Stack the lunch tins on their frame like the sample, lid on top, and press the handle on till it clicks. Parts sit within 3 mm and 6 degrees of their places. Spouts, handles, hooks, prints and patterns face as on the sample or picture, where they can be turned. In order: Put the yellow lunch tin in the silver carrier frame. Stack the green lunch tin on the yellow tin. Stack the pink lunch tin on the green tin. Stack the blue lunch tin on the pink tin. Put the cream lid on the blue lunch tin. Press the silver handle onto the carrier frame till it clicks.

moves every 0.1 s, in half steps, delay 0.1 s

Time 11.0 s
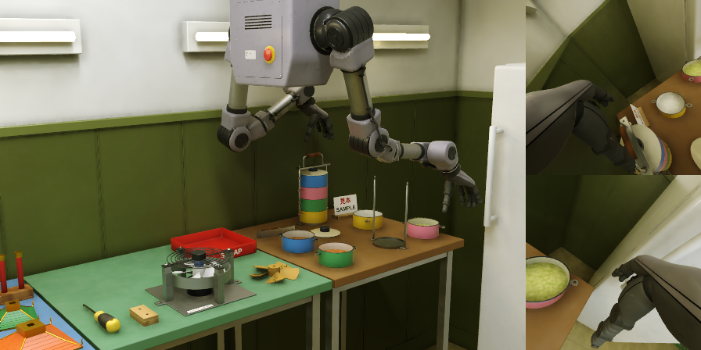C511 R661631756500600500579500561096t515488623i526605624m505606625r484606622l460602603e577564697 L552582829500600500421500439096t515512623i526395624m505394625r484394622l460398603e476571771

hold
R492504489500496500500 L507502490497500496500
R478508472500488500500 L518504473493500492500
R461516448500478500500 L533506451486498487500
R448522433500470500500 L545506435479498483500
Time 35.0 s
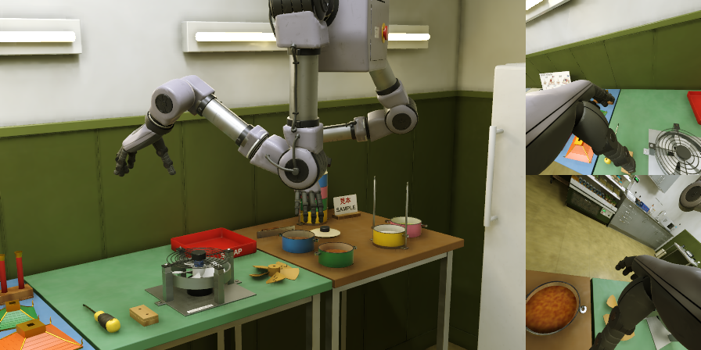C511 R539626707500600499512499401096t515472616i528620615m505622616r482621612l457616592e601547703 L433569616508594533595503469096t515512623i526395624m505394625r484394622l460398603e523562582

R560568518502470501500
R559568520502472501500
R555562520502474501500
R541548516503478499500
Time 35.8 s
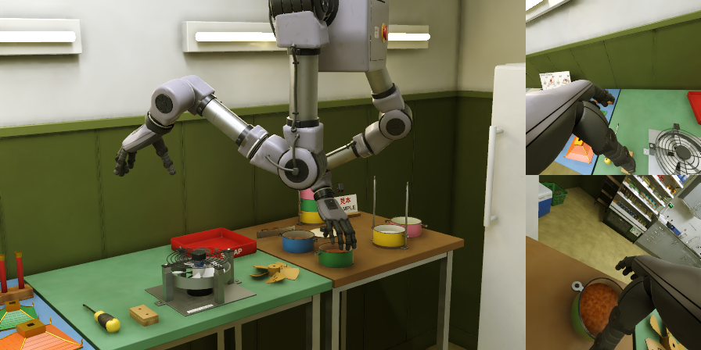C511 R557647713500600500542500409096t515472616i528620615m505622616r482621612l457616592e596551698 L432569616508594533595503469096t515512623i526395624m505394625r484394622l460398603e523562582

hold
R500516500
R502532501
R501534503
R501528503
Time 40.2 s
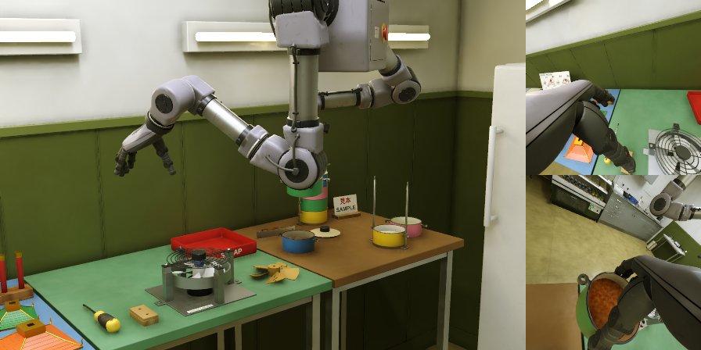C511 R532596709501600500496500400096t518483620i525599622m505602622r485597620l457616592e607528730 L432569616508594533595503469096t515512623i526395624m505394625r484394622l460398603e523562582

R478458496499512502500
R488480497
R496494500
hold
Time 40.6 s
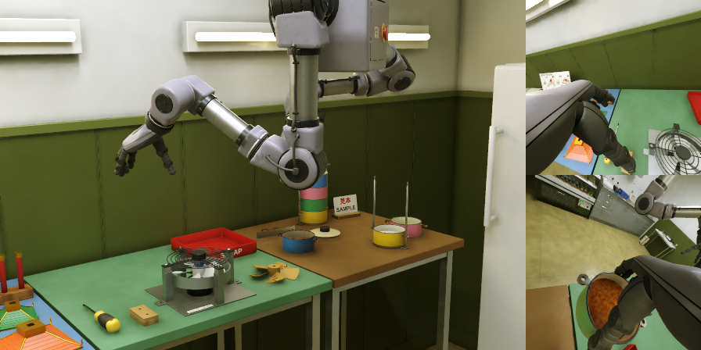C511 R527588708500600499488499401096t518483620i525599622m505602622r485597620l457616592e604519740 L432569616508594533595503469096t515512623i526395624m505394625r484394622l460398603e523562582

hold
hold
R500498500500502500500
B500498497
B502493488
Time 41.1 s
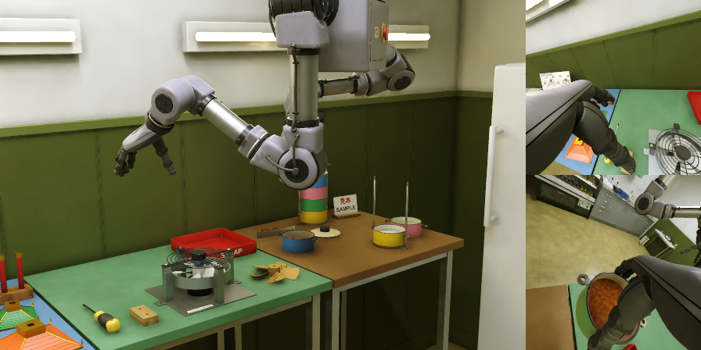C511 R527588708500600499488499401096t518483620i525599622m505602622r485597620l457616592e604518741 L432569616508594533595503469096t515512623i526395624m505394625r484394622l460398603e523562582

R500500500 B504486476
B507478463
B508472453
B509466443
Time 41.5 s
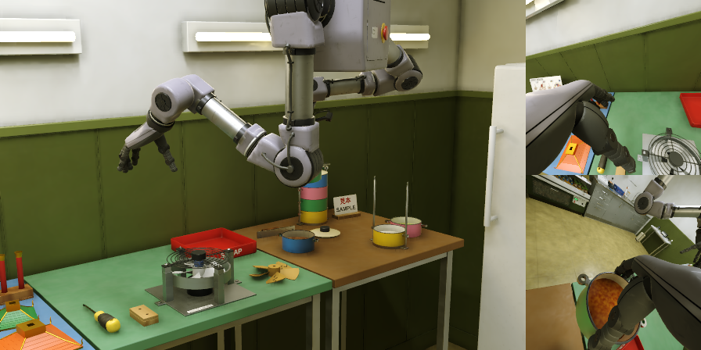C511 R533588714500600499481499402096t518483620i525599622m505602622r485597620l457616592e612519742 L432569629510594533593503462096t515512623i526395624m505394625r484394622l460398603e520562590

B510462436
B511458430
B512456426
B512455423
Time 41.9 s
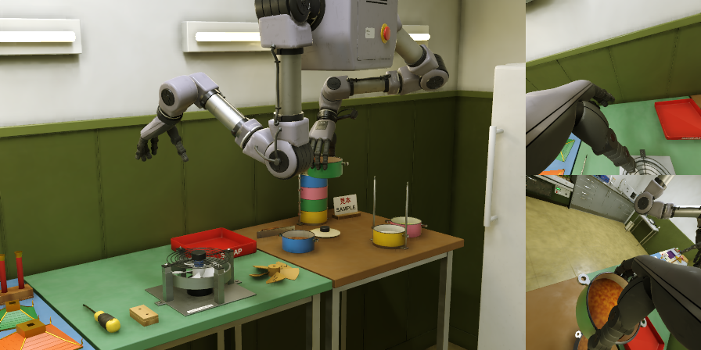C511 R552588733500600499463499407096t518483620i525599622m505602622r485597620l457616592e635519744 L437569668516594530584503445096t515512623i526395624m505394625r484394622l460398603e516562613

B511457426
B510458429
B510462435
B510465440
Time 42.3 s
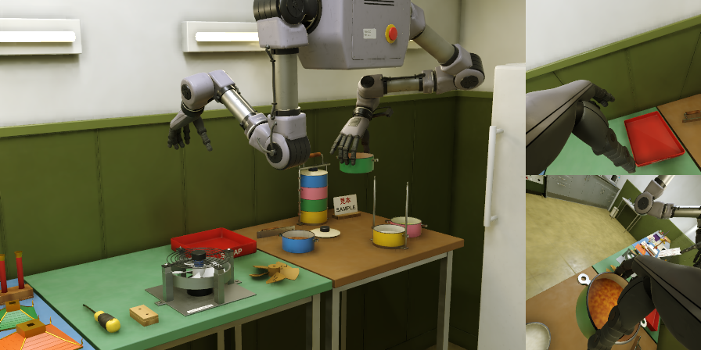C511 R580588749499600500442499418096t518483620i525599622m505602622r485597620l457616592e663519742 L453569713523594525569503428096t515512623i526395624m505394625r484394622l460398603e517561641

B508471450
B507476459
B505483471
B503491484
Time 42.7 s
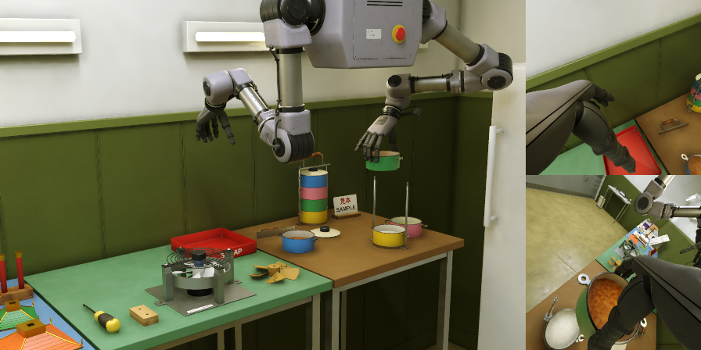C511 R601588757499600500430499429096t518483620i525599622m505602622r485597620l457616592e682519736 L470569741526594521556503417096t515512623i526395624m505394625r484394622l460398603e521562660

hold
hold
hold
hold
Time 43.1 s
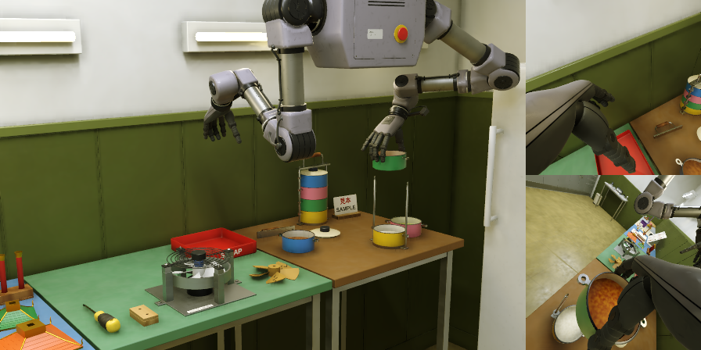C511 R604588757499600500428499431096t518483620i525599622m505602622r485597620l457616592e685519734 L473569745527594521554503416096t515512623i526395624m505394625r484394622l460398603e522562663

hold
R504510500
R510520498499502502500
R511524496498502504500
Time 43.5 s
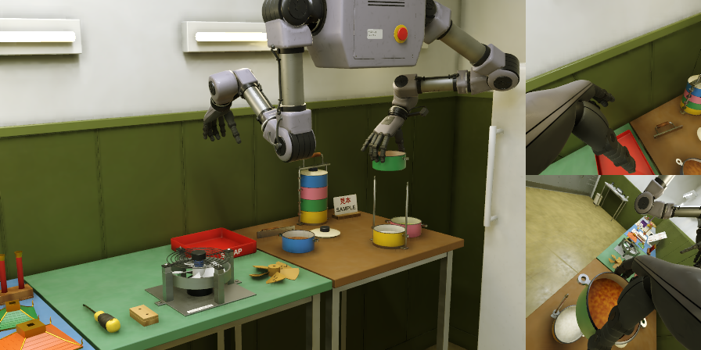C511 R605589757500600500428499431096t518483620i525599622m505602622r485597620l457616592e684520733 L473569745527594521554503416096t515512623i526395624m505394625r484394622l460398603e522562662

R512520499499502502500
R504512500
R502502501
hold
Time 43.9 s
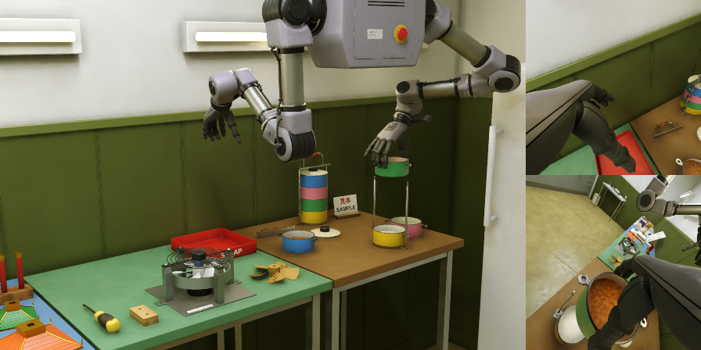C511 R607594757498600499427498432096t518483620i525599622m505602622r485597620l457616592e684520731 L473569745527594521554503416096t515512623i526395624m505394625r484394622l460398603e522562663

hold
hold
hold
R497498501
hold
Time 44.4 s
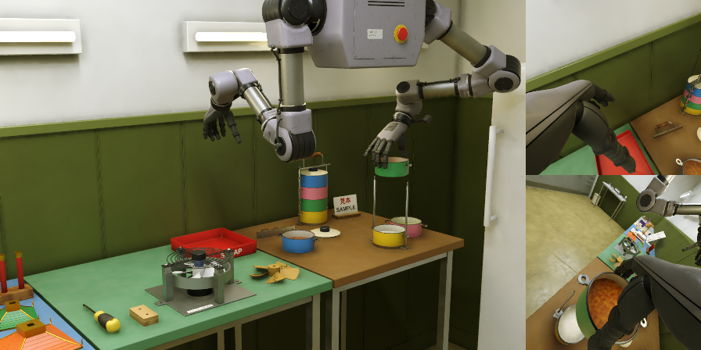C511 R607594757498600499427498432096t518483620i525599622m505602622r485597620l457616592e684520731 L473569745527594521554503416096t515512623i526395624m505394625r484394622l460398603e522562663

R497498501
hold
hold
hold
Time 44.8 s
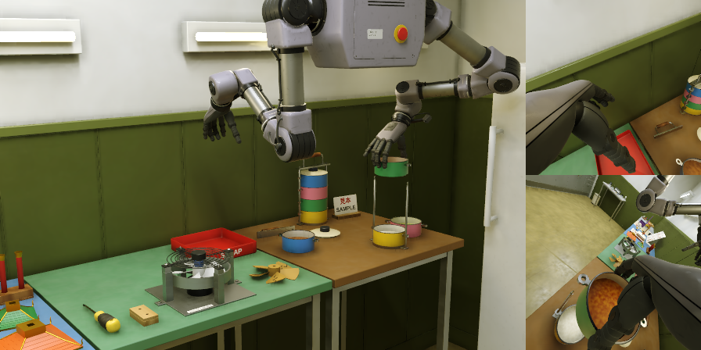C511 R606594757498600499427498432096t518483620i525599622m505602622r485597620l457616592e684521731 L473569745527594521554503416096t515512623i526395624m505394625r484394622l460398603e522562663

R502522501
R502546501501500503500
R499552497
R500544500
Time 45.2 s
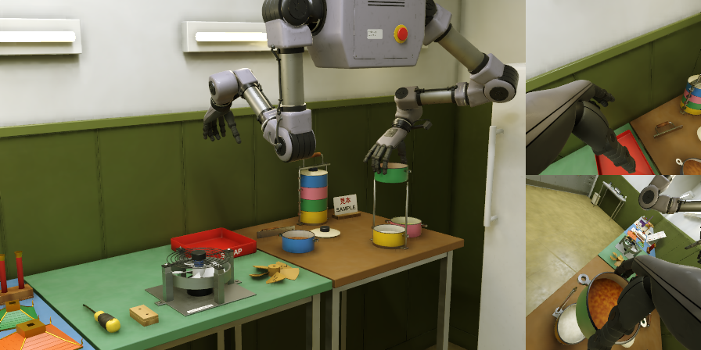C511 R606600757497600499427497432096t518483620i525599622m505602622r485597620l457616592e680527725 L473569745527594521554503416096t515512623i526395624m505394625r484394622l460398603e522562663

R500536500
R500528500
R502524501
R500522500
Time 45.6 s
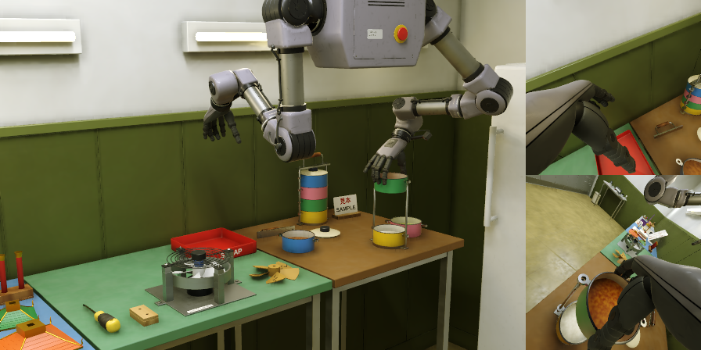C511 R606608757497600499427497432096t518483620i525599622m505602622r485597620l457616592e673536718 L473569745527594521554503416096t515512623i526395624m505394625r484394622l460398603e522562663

hold
R500502500
hold
hold
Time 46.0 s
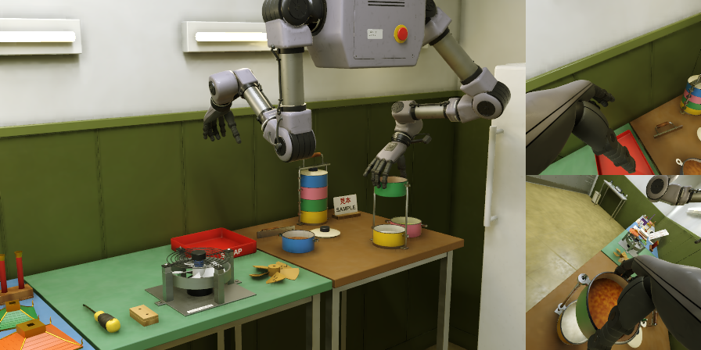C511 R606611757497600499427497432096t519483620i525599622m505602622r485597620l457616592e671539717 L473569745527594521554503416096t515512623i526395624m505394625r484394622l460398603e522562663

R499518502
R499540502
R500558500
R502568501
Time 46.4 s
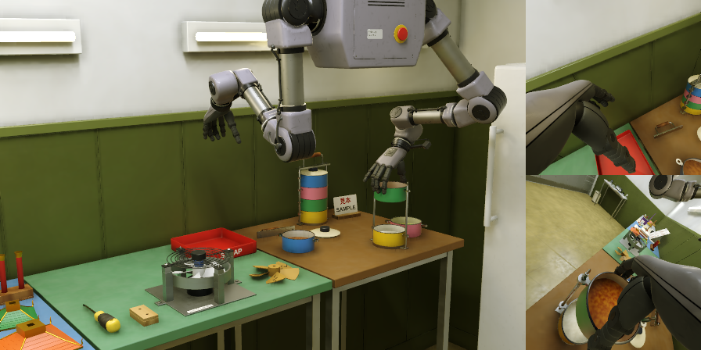C511 R606617757497600499427497432096t519483620i525599622m505602622r485597620l457616592e667542715 L473569745527594521554503416096t515512623i526395624m505394625r484394622l460398603e522562663

R500574500
R500572500
R500568500
R500558500
